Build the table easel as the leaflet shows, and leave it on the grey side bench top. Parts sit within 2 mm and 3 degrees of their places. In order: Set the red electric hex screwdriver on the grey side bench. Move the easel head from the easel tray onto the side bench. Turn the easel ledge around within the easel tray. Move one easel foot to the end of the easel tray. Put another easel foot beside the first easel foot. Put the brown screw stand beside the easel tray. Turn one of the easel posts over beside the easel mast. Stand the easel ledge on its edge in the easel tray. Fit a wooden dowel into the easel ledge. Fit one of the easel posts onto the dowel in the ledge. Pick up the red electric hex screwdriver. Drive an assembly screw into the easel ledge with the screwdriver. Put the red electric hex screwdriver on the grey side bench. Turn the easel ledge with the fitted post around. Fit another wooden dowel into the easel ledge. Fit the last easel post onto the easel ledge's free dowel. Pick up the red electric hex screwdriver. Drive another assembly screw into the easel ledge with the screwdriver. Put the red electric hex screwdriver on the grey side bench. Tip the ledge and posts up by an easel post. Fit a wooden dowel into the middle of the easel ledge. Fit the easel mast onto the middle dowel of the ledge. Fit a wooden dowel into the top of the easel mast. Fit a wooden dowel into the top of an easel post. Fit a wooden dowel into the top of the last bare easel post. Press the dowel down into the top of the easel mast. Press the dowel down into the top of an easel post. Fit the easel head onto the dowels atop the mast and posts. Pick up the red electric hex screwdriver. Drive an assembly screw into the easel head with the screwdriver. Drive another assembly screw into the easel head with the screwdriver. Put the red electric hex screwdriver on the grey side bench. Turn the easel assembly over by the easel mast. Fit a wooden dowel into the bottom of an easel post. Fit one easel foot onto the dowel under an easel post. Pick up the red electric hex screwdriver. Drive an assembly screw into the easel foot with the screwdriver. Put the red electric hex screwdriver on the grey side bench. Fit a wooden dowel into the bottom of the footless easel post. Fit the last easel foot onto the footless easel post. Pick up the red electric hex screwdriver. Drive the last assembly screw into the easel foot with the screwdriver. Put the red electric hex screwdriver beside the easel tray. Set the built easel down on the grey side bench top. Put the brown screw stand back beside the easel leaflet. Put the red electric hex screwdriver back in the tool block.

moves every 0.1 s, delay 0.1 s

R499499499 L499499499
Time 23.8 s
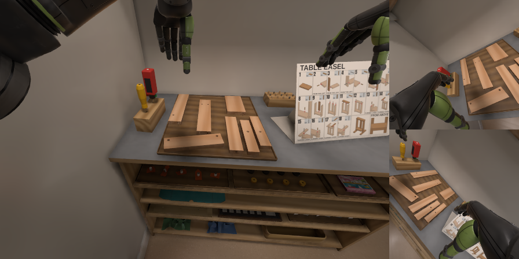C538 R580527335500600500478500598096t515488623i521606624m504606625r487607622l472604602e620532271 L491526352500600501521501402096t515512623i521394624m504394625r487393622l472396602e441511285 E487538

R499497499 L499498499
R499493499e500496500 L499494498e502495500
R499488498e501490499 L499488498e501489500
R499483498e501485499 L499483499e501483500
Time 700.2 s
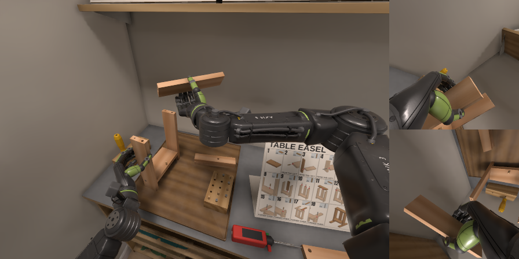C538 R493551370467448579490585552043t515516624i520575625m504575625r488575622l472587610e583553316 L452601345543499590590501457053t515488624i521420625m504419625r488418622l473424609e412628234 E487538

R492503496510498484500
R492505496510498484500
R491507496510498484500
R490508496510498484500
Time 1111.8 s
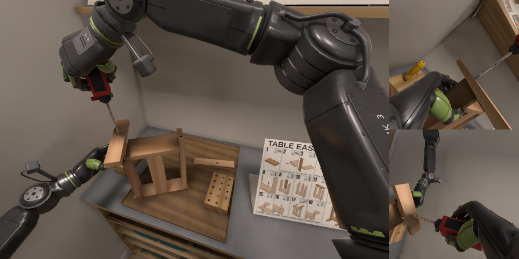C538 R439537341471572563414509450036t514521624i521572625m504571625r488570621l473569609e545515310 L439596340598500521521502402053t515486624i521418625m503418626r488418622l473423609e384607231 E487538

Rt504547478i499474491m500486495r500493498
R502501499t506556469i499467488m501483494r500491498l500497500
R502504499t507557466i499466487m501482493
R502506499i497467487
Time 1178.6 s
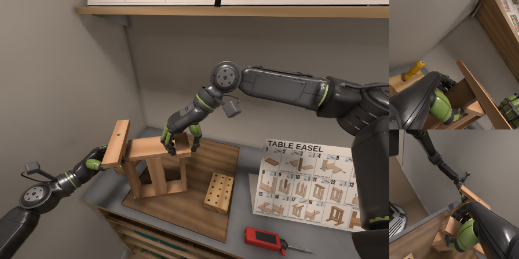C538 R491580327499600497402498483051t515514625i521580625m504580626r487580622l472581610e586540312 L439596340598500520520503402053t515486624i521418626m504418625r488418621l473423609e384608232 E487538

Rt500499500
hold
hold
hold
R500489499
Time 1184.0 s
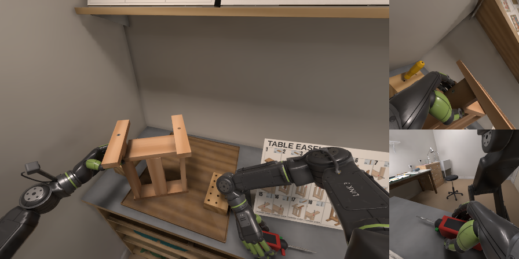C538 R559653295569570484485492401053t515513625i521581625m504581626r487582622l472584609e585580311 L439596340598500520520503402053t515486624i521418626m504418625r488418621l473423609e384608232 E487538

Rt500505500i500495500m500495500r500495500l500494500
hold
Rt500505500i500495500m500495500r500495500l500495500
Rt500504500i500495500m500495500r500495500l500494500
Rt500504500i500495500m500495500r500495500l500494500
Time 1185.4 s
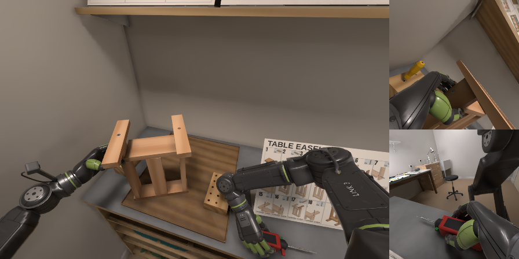C538 R559653295569570484485492401036t516522624i521574625m504572625r488570622l472569609e585580311 L439596340598500520520503402053t515486624i521418626m504418625r488418621l473423609e384608232 E487538

Lt503448479r500507500
R500498500
R500489500501501501500
R499478500501501502500
R496468501502501506500e513480499
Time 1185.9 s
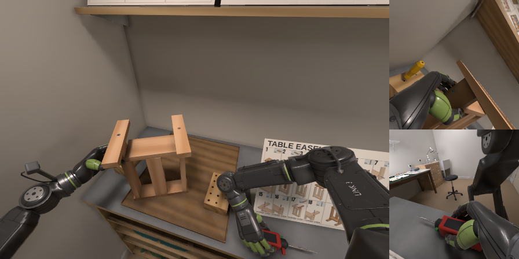C538 R559648295568572484484493402036t516522624i521573625m504572625r488570622l472569609e587578310 L439596340598500520520503402053t515486624i521418626m504418625r487418622l473423609e384608232 E487538

R492462503504502510500e518474497
R490464505506503513500e520475494
R490468507507503515500
R490471508507503517500
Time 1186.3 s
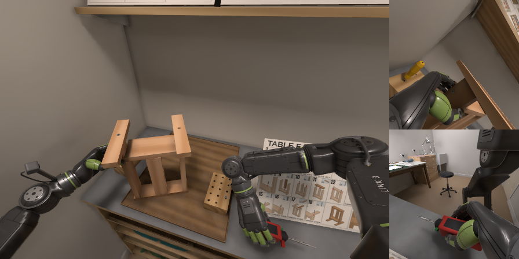C538 R555634298553584489482498402036t516522624i521573625m504572625r488570622l472569609e596567308 L439596340598500520520503402053t515486624i521418626m504418625r487418622l473423609e384608232 E487538

R490473509507503517500
R490473509507503517500t502540483
R490473509507503517500
R491473508507503517500
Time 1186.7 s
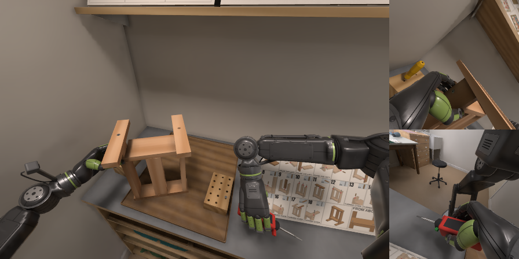C538 R549623302529596497477504403035t516522624i521574625m504572625r488570622l472569609e604561301 L439596340598500520520503402053t515486624i521418626m504418625r487418622l473423609e384608232 E487538

R491474508507503517500
R491475509507503517500
R491477510507503516500
R492479511507503516500
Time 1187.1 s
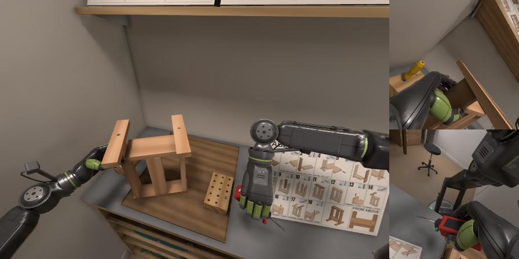C538 R544613307504600507471507404035t516522624i521574625m504572625r488570622l472569609e611558294 L439596340598500520520503402053t515486624i521418626m504418625r487418622l473423609e384608232 E487538

R492481512507503517500
R493484513507503517500
R494486513507503517500
R494488514507503517500
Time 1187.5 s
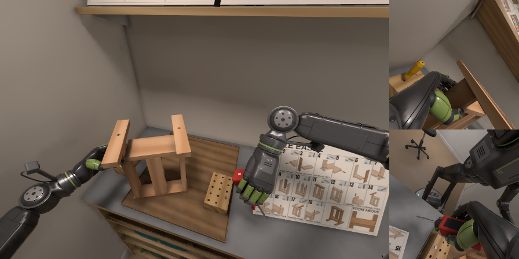C538 R540606313479596517465509407035t516522624i522574625m504572625r488570622l472569609e616558287 L439596340598500520520503402053t515486624i521418626m504418625r487418622l473423609e384608232 E487538

R494490515508503517500
R495492516508503517500
R495493516507503517500
R494494516507503516500
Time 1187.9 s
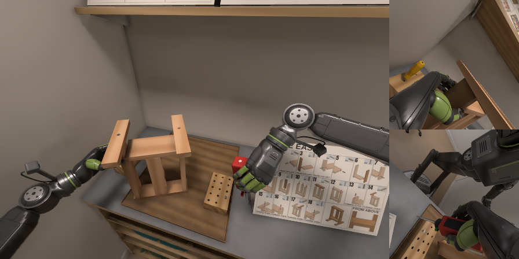C538 R536602321456585529458509410035t516522624i522574625m504572625r488570622l472569609e620558282 L439596340598500520520503402053t515486624i521418626m504418625r487418622l473423609e384608232 E487538

R493497514507503516500t501540484m501487496l501499500
R492503511506503513500
R492508507505502509500l501497500e502499498
R494508503503501505500e500498500
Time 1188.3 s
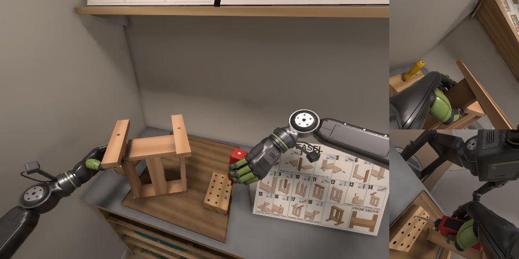C538 R532604327442572538453508412036t516522624i522573625m504572625r488570622l473569609e621559279 L439596340598500520520503402053t515486624i521418626m504418625r487418622l473423609e384608232 E487538

R497504501e500501500
R499502498500500501500
hold
hold
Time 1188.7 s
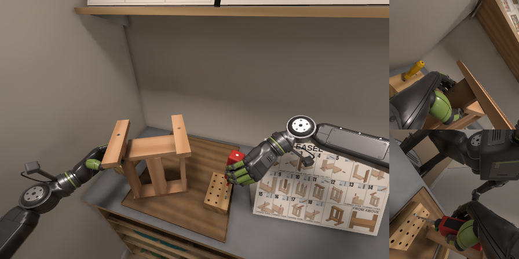C538 R531605327441571539452508412036t516522624i522573625m504572625r488570622l473568609e621560279 L439596340598500520520503402053t515486624i521418626m504418625r487418622l473423609e384608232 E487538

R500498499
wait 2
R497501498
R495503497501499499500
R495503497
R497502498
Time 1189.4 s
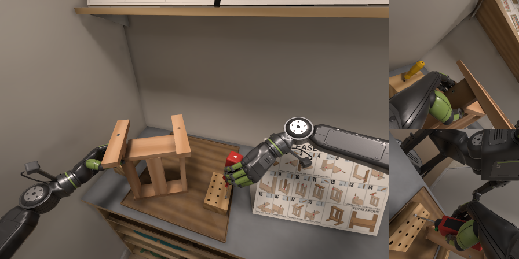C538 R530607327441571539453509412036t516522624i522573625m504572625r488570622l473568609e621560280 L439596340598500520520503402053t515486624i521418626m504418625r487418622l473423609e384608232 E487538

R498501498
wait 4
R501499499t500540484
hold
R502499498
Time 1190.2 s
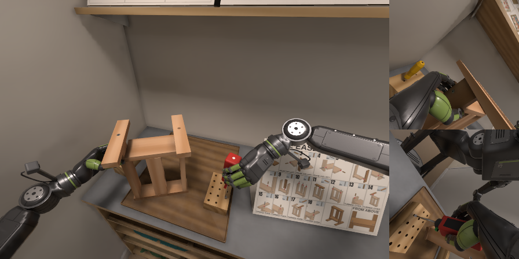C538 R529608327441571539453509412036t516522624i522573625m504572625r488570622l473568609e621560280 L439596340598500520520503402053t515486624i521418626m504418625r487418622l473423609e384608232 E487538

R502500498
hold
hold
R500498499
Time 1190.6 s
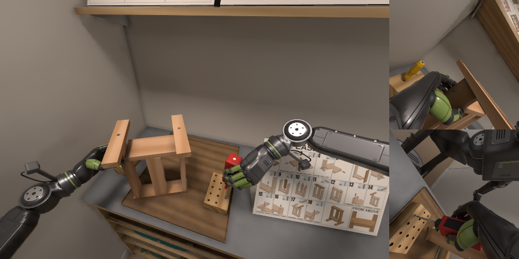C538 R530608326441571539453509412036t516522624i522573625m504572625r488570622l473568609e621560280 L439596340598500520520503402053t515486624i521418626m504418625r487418622l473423609e384608232 E487538

hold
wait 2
R500499499
hold
R500499499
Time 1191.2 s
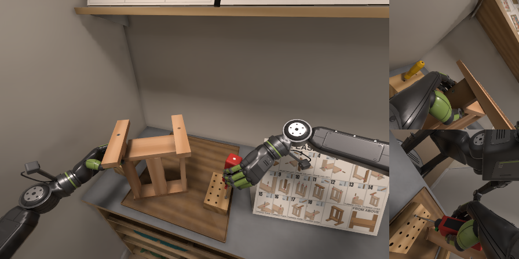C538 R530608326441571539453509412036t516522624i522573625m504572625r488570622l473568609e621560280 L439596340598500520520503402053t515486624i521418626m504418625r487418622l473423609e384608232 E487538

hold
hold
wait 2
R500500499
R500501499
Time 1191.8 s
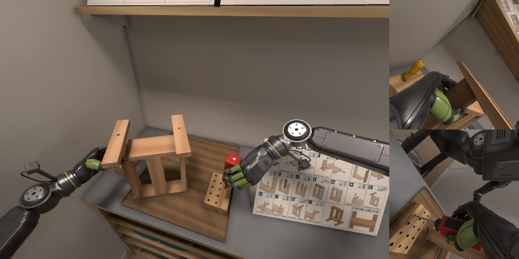C538 R529608327441571539453509412036t516522624i522573625m504572625r488570622l473568609e621561280 L439596340598500520520503402053t515486624i521418626m504418625r487418622l473423609e384608232 E487538

hold
hold
hold
R500500499
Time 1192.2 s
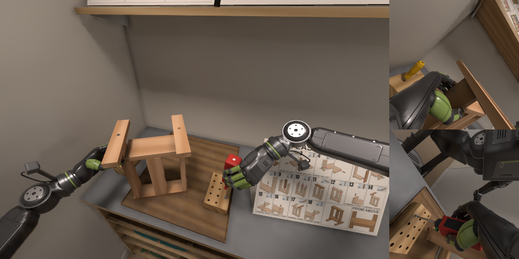C538 R530609326441571539453509412036t516522624i522573625m504572625r488570622l473568609e621561280 L439596340598500520520503402053t515486624i521418626m504418625r487418622l473423609e384608232 E487538

hold
R500500499
Lt505448479i500531492r501508499
hold
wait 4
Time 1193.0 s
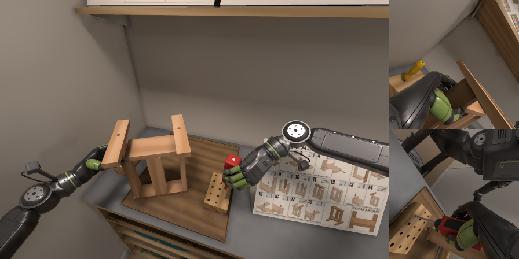C538 R529609327441571539453509412036t515522624i522573625m504572625r488570622l473568609e621561280 L439596340598500520520503402053t515486624i522419625m504418625r488418622l473423609e384608232 E487538

R500496499
R500492499
R500488499
R500487499
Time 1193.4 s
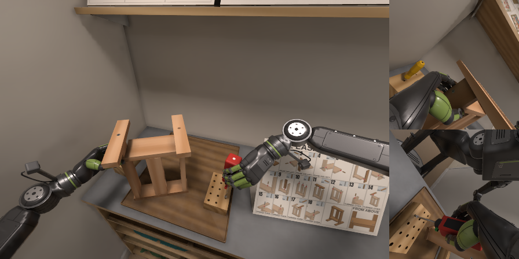C538 R529607326441571539453509412036t515522624i522573625m504572625r488570622l473568609e621560280 L439596340598500520520503402053t515487624i522419625m504418625r488418622l473423609e384608232 E487538

R500488499
R500487499
R500485499500500500500
R500484499
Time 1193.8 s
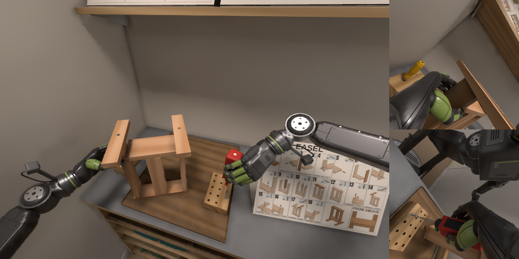C538 R529602326441571538453509412036t515522624i522573625m504572625r488570622l473568609e621559280 L439596340598500520520503402053t515486624i522419625m504418625r488418622l473423609e384608232 E487538

R500485499
R500486499
R500489498
R500493499
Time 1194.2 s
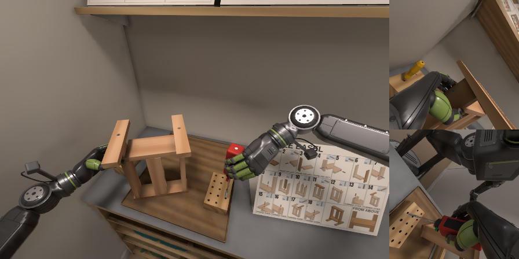C538 R529597326441571538453509412036t515522624i522573625m504572625r488570622l473568609e621559280 L439596340598500520520503402053t515486624i522419625m504418625r488418622l473423609e384608232 E487538

R500495499
R500497499
hold
hold
R500489499
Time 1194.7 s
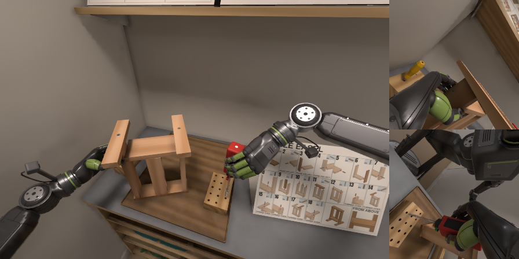C538 R529596326441571538453509412036t515522624i522573625m504572625r488570622l473568609e621558280 L439596340598500520520503402053t515486624i522419625m504418625r488418622l473423609e384608232 E487538

R500479499500501500500
R499473498500503500500
R498470497500505500500
R496464497500509500500
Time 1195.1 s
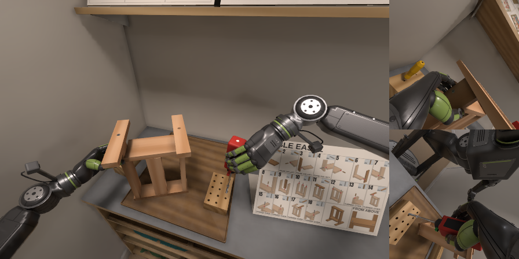C538 R529587326443571540451509413036t515522624i522573625m504572625r488570622l473568609e621557280 L439596340598500520520503402053t515486624i522419625m504418625r488418622l473423609e384608232 E487538

R494459497500514500500
R493453497500517501500e499488499
R492450497500517501500e498486502
R491450497500517500500e495484507
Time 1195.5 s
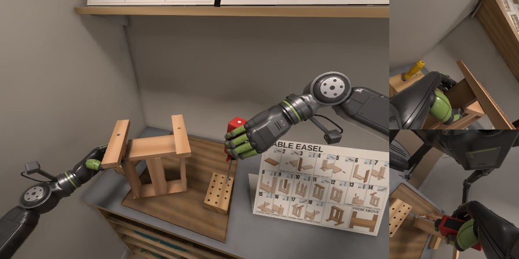C538 R527569326453572551433509426036t515522624i522573625m504572625r488570622l473568609e621552279 L439596340598500520520503402053t515486624i522419625m504418625r488418622l473423609e384608232 E487538

R489450499500518500500
R486450501500517501500 L500499499
R483452503500515501500
R480454506500514500500
